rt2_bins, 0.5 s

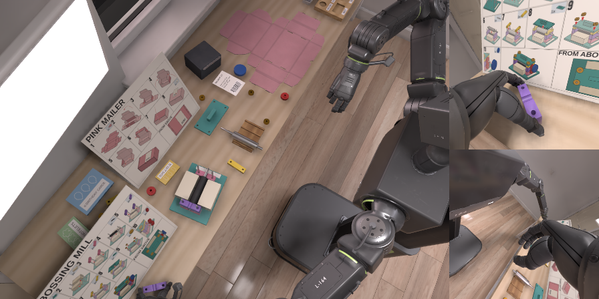R 303 -85 372, 0 -1 -100, -13 99 -1, 22, tips 13 22 105, 20 57 106, 5 57 105, -8 34 56, -18 33 50. L 510 642 27, 37 -37 -85, -71 -71 0, 81, tips 13 11 103, 20 -89 104, 5 -89 105, -8 -34 55, -17 -32 50. Base. Camera 348 515 1178, 19 -34 -92, -85 -53 2

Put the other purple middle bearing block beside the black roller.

0 128 128 128 128 128 128 185 128 128 128 128 128 128 128 128 128 128 128 128 128 128 128 128 128 128 128 128 128 16 128 123 129 128 131 129 128 135 128 128 128 128 128 128 128 128 128 128
